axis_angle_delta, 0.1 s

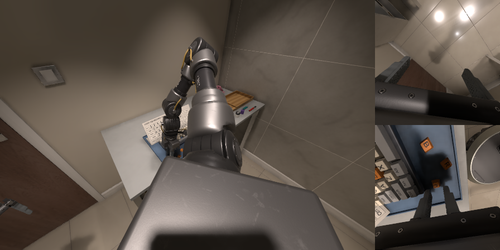R 295 -487 40, 8 11 -99, -80 60 0, 25. L 642 -7 118, 0 0 -100, 0 100 0, 110. Head -74 39. Camera 74 -82 617, 22 -74 -63, -96 -28 0

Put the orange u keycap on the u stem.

right position: 0.0 0.0 -0.8; rotation: 0.02 0.01 1.00 1.0
left position: 0.0 0.0 0.0; rotation: 0.16 0.31 0.94 0.1
